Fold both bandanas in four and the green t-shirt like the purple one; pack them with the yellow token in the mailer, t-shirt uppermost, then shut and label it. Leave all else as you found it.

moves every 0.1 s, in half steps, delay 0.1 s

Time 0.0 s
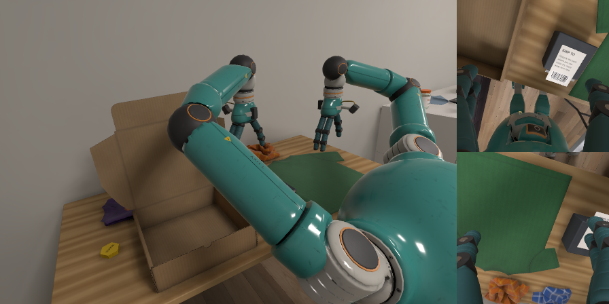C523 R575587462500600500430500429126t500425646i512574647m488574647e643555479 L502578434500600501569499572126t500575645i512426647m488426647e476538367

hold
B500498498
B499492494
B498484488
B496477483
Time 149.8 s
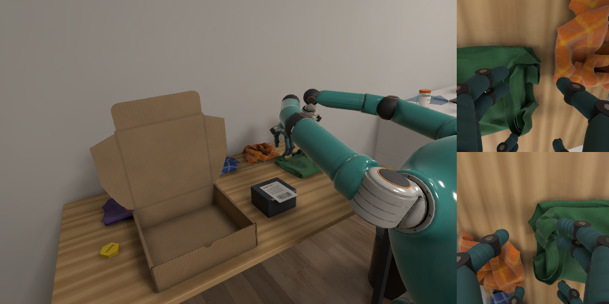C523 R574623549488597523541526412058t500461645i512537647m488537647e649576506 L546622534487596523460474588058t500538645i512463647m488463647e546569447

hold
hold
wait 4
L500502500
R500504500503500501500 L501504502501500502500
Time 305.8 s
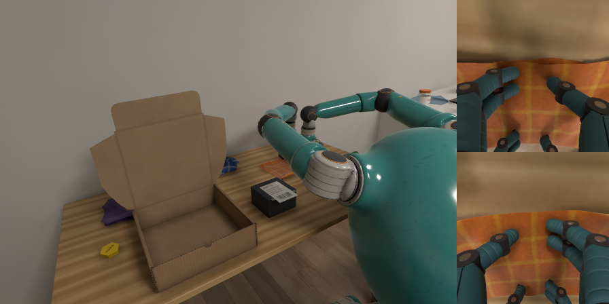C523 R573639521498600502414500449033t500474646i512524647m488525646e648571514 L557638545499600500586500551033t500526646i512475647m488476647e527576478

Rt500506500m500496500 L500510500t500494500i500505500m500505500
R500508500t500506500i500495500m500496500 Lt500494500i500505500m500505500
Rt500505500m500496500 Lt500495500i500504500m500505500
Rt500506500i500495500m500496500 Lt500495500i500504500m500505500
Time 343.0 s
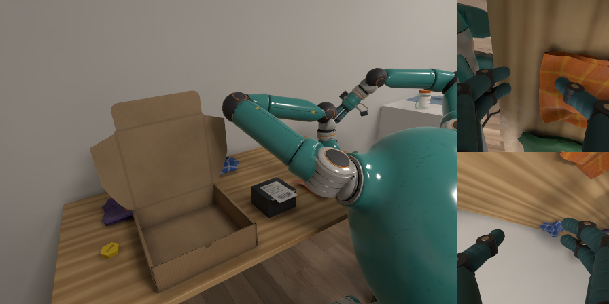C523 R595590518439575527459500409069t500456646i512543646m488543646e704557500 L575621455508599486454516587054t500536645i512465646m488465647e498550450

hold
hold
L499498503t500492500i500508500m500508500
R500500500501500502500 L498492508501502502500t500488500i500512500m500512500
L496484518502506503500t500488500i500512500m500512500
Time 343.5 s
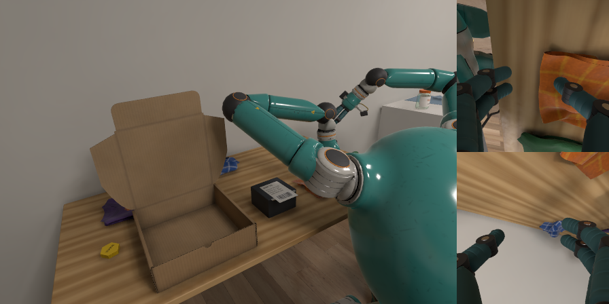C523 R595590518439575527459500409069t500456646i512543646m488543646e704557500 L574621456507599486454516587047t500532645i512469646m488469647e498550450

L494478526503508505500t500497500i500502500m500503500
R501498502499500503500 L490470535505510509500t500488497i500509498m500509498
R503498501 L488464544506512510500t500497499i500502499m500503499
R503498501502498503500 L485462552507514512500t500488496i500510497m500510497
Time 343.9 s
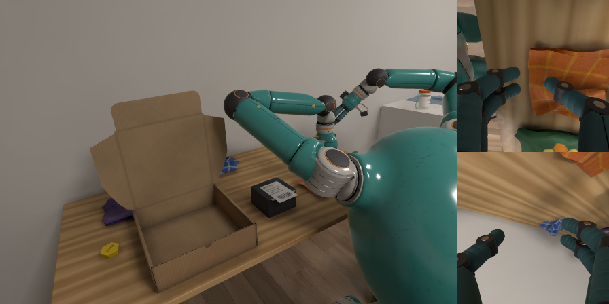C523 R595589519438574528459500409069t500456646i512543646m488543646e704558500 L573616462502599489459511591024t500520644i512479646m488479646e500548450

R503498501502498503500 L481464561508516514500t500503502i500500501m500499501
R503498501502498503500 L476472568508518514500t500496499i500503500m500504499
R503498501502500503500 L472482573506520510500t500506502i500497502m500496502e513498511
R501498502502500503500 L468490578502522508500e509504511
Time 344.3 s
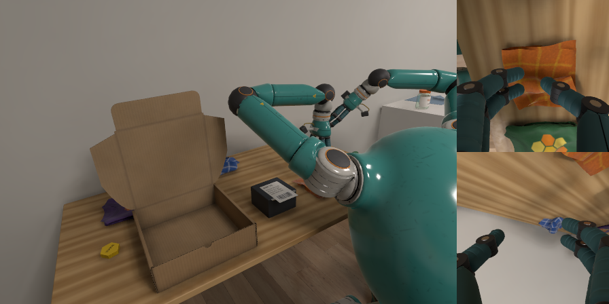C523 R595589519436572528460500408069t500456646i512543646m488543646e706558499 L568609476492599494470503595018t500517644i512482645m488483645e503546452

R501496502500498504500 L466492579501524506500
R503496501501498506500 L467494580501524506500
L465494581501524506500i500499500
R503498501502498503500 L463496582501524506500
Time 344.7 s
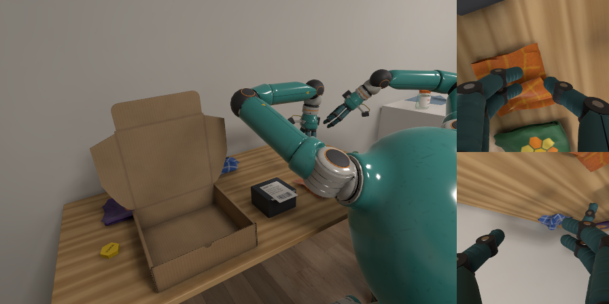C523 R596588519433569528461500408069t500456646i512543646m488543646e708559498 L560607493486599496487502599025t500522645i512480646m488479647e505548455

R503498501502498503500 L462498583501524506500
R503498501502500503500 L462498580501522506500e517508518
R503498501502500503500 L461498579501524506500
R503498501500498504500 L460498577502526503500
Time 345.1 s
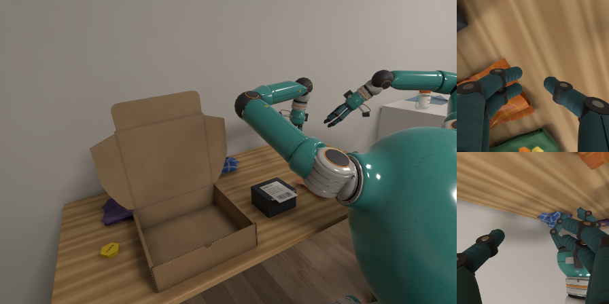C523 R596588519432567529461500408069t500456646i512543646m488543646e710559497 L552606510482598499504502600026t500522645i512479646m488479647e508552460

R504498503501498506500 L458502576501526502500
L451506573499528498500
R501496502502498503500 L445510570499530498500
R500496500502498503500 L438512566499532498500
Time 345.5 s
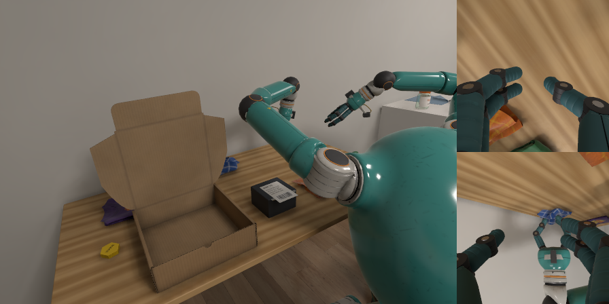C523 R597587519429565529462500407069t500456646i512543646m488543646e711560496 L542607527482598501524503597026t500522645i512479646m488479647e511555464

R503498501502500503500 L436514561498532497500
R503498501502500503500 L433518556498530497500
R503496501501498506500 L430520551499530498500
L430520543498530497500
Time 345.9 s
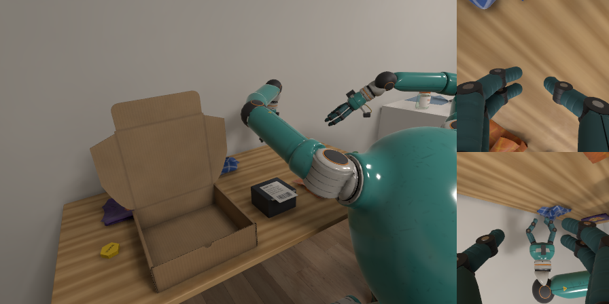C523 R597586520427562529463500407069t500456646i512543646m488543646e713561495 L528610539485599503545504589026t500522645i512479646m488479647e513561467

R503498501502498503500 L429520537498530497500
R503498501502498503500 L423526527497530495500
R504498503502498503500 L417528516497530495500
R503498501502500503500 L420532508497528495500
